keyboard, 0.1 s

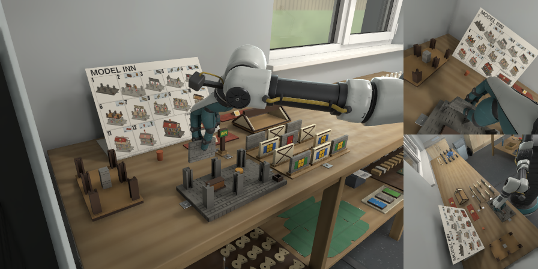R -5 283 596, -9 99 -6, -56 0 83, 4, tips 16 35 124, 24 53 126, 6 55 125, -10 42 56, -22 42 51. Base. Camera 400, -1 40 92, 100 2 0

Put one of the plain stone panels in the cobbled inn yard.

> x4
